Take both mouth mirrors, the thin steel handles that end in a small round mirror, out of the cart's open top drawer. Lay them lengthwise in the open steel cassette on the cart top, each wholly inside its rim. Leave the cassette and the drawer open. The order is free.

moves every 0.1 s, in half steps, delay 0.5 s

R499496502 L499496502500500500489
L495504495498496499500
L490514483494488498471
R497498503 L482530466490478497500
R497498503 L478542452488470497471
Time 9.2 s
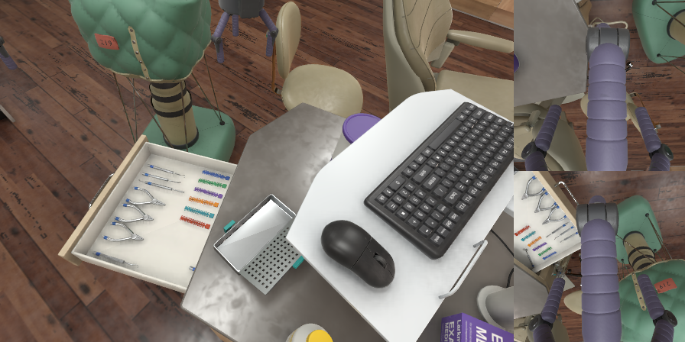C555 R385577358500600500403500525102e358478432 L497584384500600500403500526102e492463447

L472552443486464498500
L471554438484460498496
L469556438484460498500
L469556438482460497497
L469558438482460497500
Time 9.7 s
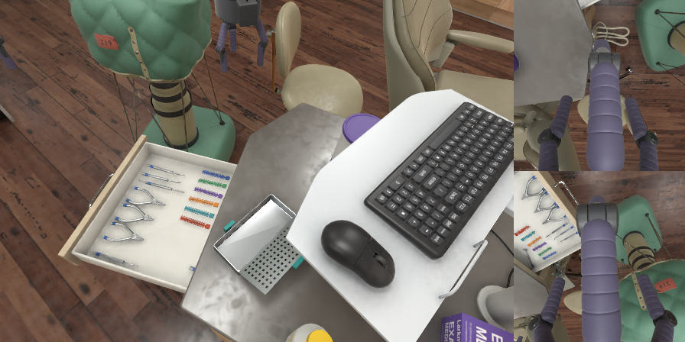C555 R385577358500600500403500525102e358478432 L494589378501600496401502514062e493465442

L470556436482458497497
L470556436482458497500
L470556436483458495497
L469556438483458495500
L468556435483458495497
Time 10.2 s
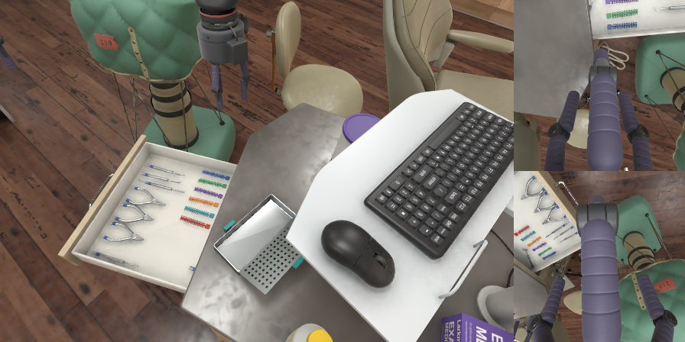C555 R385577358500600500403500525102e358478432 L487604362507599485402504480053e493473426

L470556436482460497500
L470556436482460497497
L472556436482458497500
L472554436483458495497
L472554436483458495500
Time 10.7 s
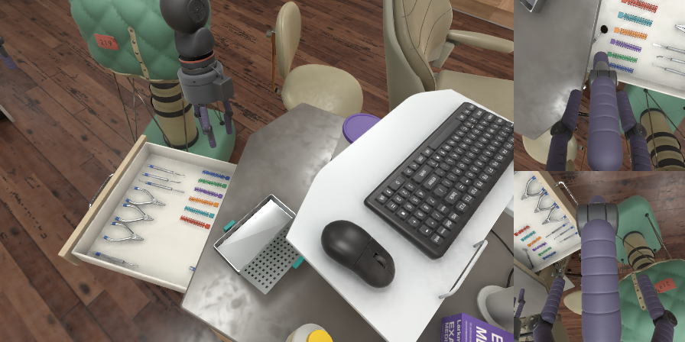C555 R385577358500600500403500525102e358478433 L481616349515596477412503452045e488486412

L472556436483460495497
L471556438483460495500
L471556438482460497497e455582446
L473556439482458497500
L476554435483458495496
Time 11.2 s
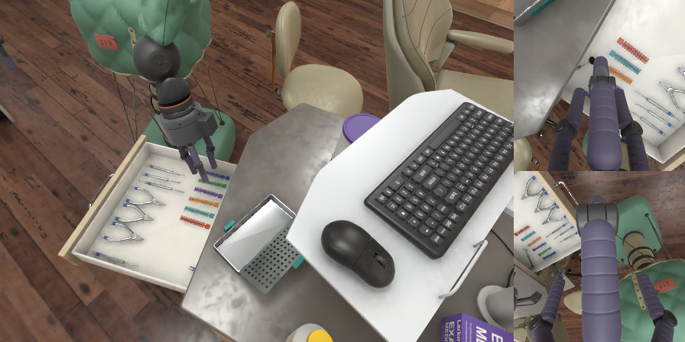C555 R385577358500600500403500525102e358478433 L475629334526593472431497427039e479503401

L480554435485458496500
L484554436485458496500
L491554433483460495497
L497552433483460495494
L505548435483460495500
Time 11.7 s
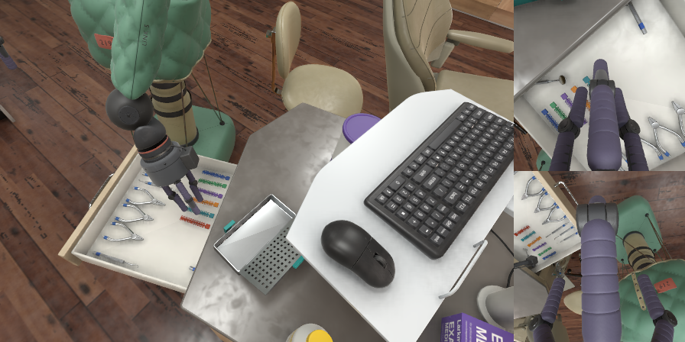C555 R385577358500600500403500525102e358477433 L469643320537588471457488410029e469521389

L511542437484460498500
L513536445486466498500
L512526456488474497500
L509516474492484498500
hold
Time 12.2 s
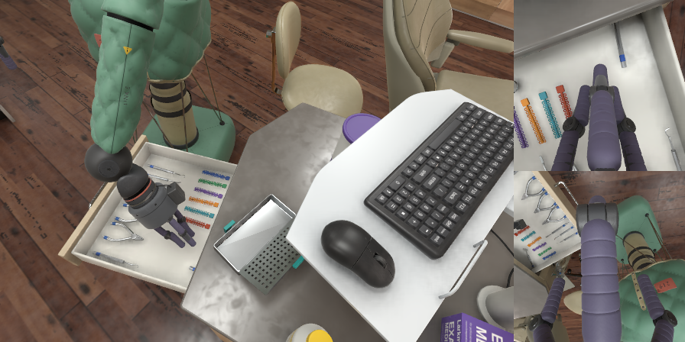C555 R385577358500600500403500525102e358477433 L467657303550583475489477403023e458545381

hold
hold
L499496502
hold
hold
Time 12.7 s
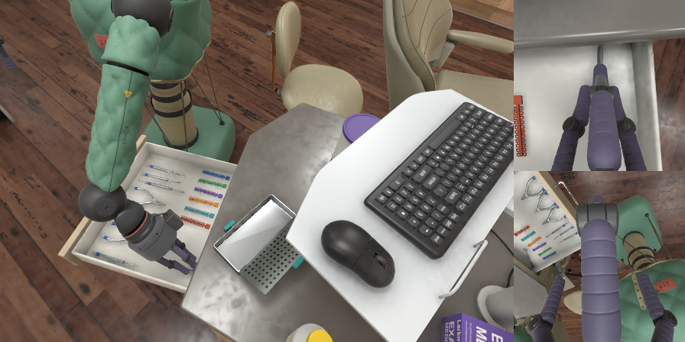C555 R385577358500600500403500525102e358477433 L469662295554581478504471404023e453563379

L503500503
L510506501
L515514500
L517518498
L513518499
L508518502
L504510501
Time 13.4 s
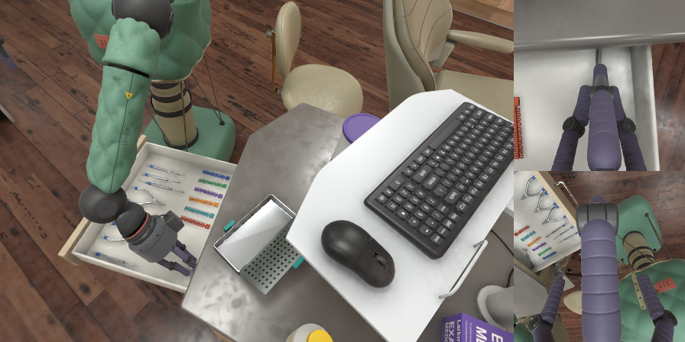C555 R385577358500600500403500525102e358477433 L470663295554581478504471404023e453564379

L501504502498500499477
hold
R500498500
L501504502500502500500
hold
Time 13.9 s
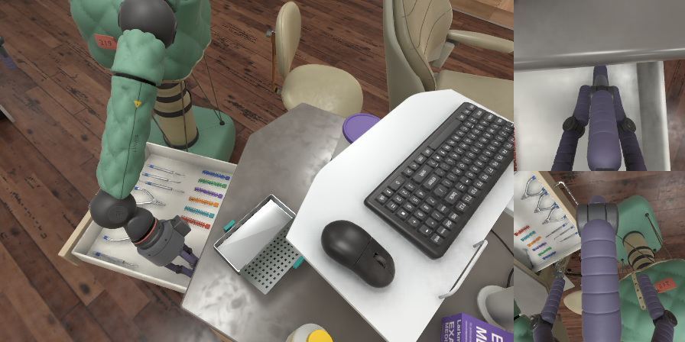C555 R385577358500600500403500525102e358477433 L472667295554581478504471404023e454569380

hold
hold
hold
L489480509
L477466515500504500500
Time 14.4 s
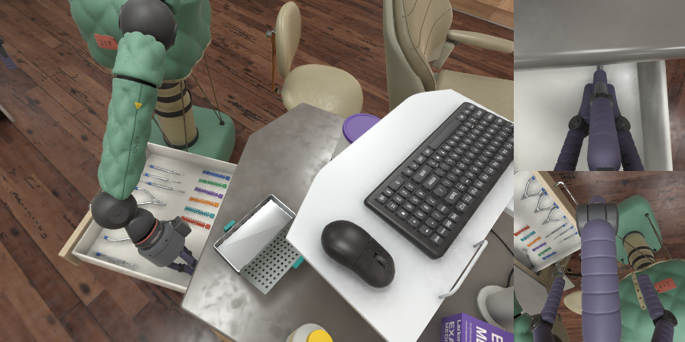C555 R385577358500600500403500525102e358478433 L472668294554581477504471405009e454569380

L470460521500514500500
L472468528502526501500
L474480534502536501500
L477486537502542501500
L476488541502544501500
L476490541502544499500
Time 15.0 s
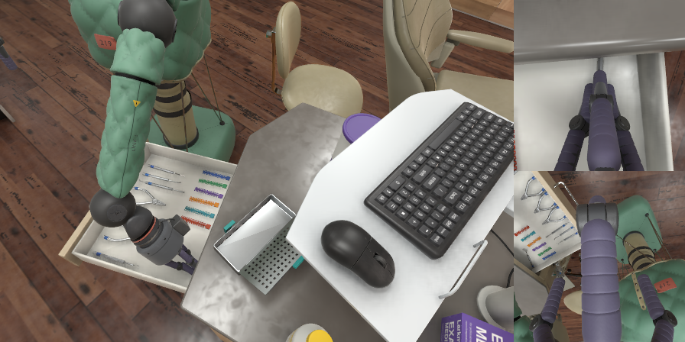C555 R385577358500600500403500525102e358477433 L470665295554581476502470405009e454562380

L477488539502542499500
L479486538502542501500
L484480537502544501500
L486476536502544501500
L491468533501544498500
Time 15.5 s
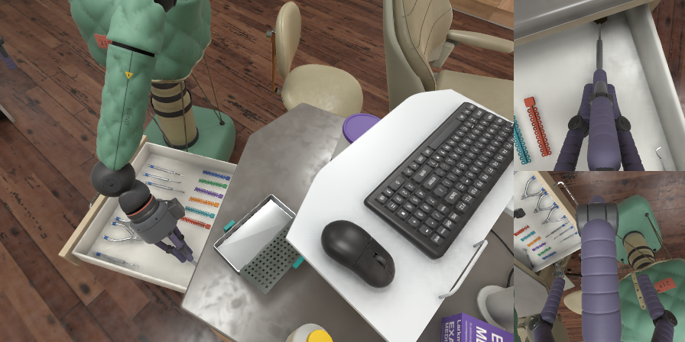C555 R385577358500600500403500525102e358477433 L465662303545581463474472408011e459548384

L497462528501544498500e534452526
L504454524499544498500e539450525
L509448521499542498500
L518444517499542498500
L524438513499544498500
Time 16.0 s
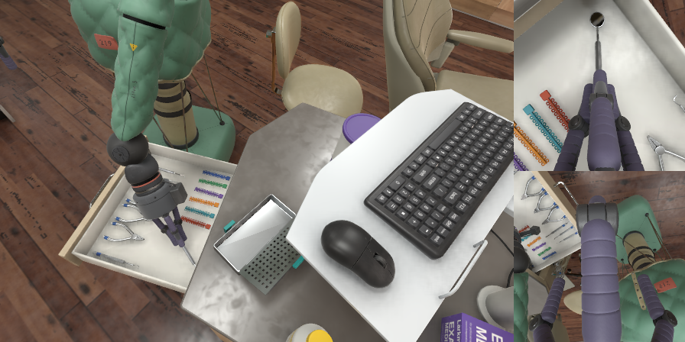C555 R385577358500600500403500525102e358478433 L461658311529582450442473423009e465538390

L537438510497544497500
L544436508497544497500e544468551
L554438506497542495500e540476560
L562436502497542495500e535486563
L572440501497542495500e534496559
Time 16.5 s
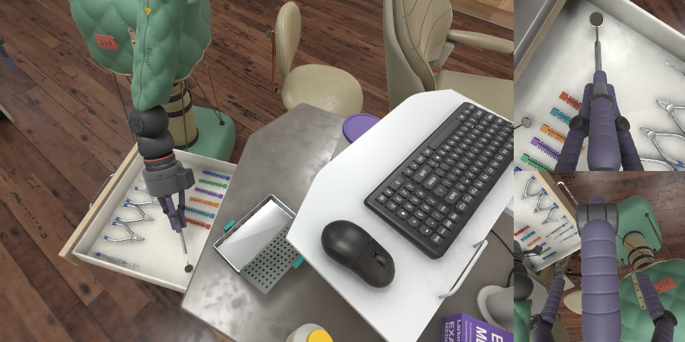C555 R385577358500600500403500525102e358478433 L463648315514581443421474444009e474526398

L579444499497544495500e536504543
L584452496497544495500e538508529
L586460494497544495500e540514513
L590474496499544496500e544524499
L593484494500542494500
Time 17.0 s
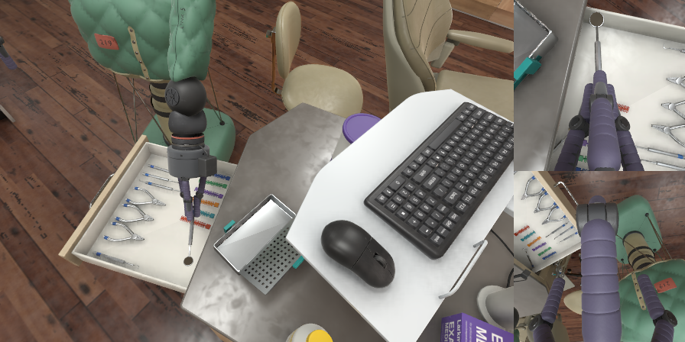C555 R385577358500600500403500525102e358478432 L474635316496579439407476474009e483520412

L593494492500542494500
L589502491500538494500
L576506494499532496500
L559506497499526496500
L535502499
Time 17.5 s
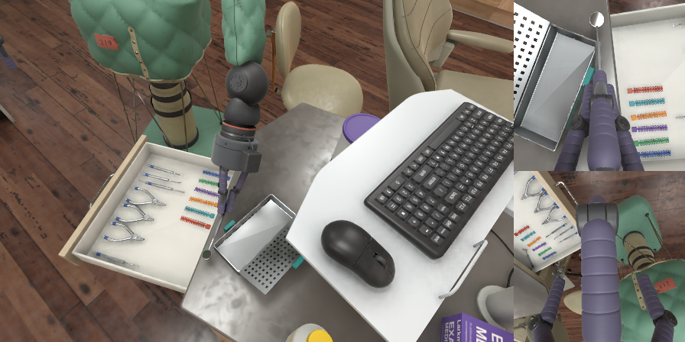C555 R385577358500600500403500525102e358478432 L493626315479579443403479507009e492523416

hold
hold
hold
hold
hold
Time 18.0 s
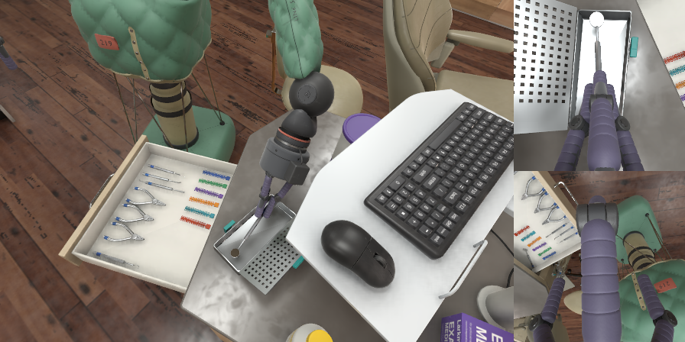C555 R385577358500600500403500525102e358478433 L511628313467580450407482532009e501530410

hold
L497492503
L497490503
L497490503500502500500
hold
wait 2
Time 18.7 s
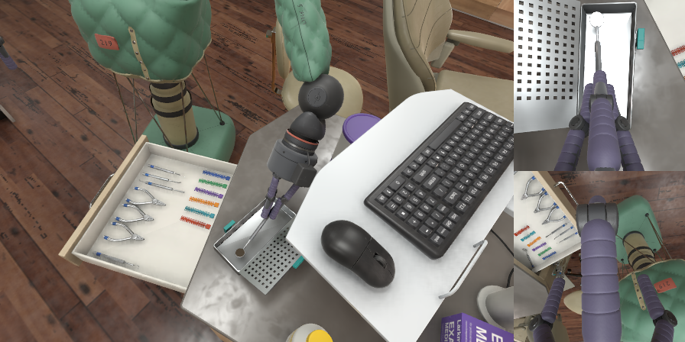C555 R385577358500600500403500525102e358478433 L512628313467580450407483533009e501531410

L502510501
L502526499
L503536497e502544486
L503536497
L502532499
L502532501
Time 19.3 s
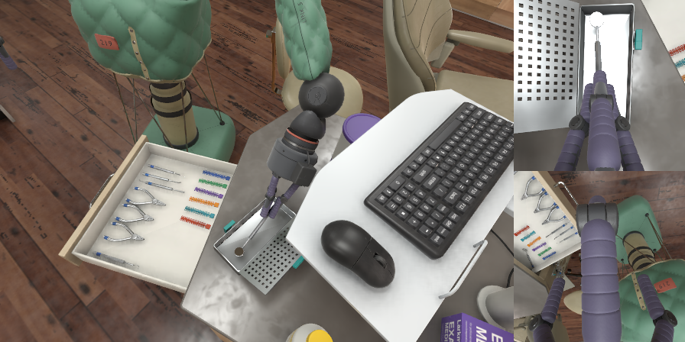C555 R385577358500600500403500525102e358478433 L512627313467580450408483534009e501530410

L502530501
L502524501
L502512501
L499504502501500498510
L498498501501500498505
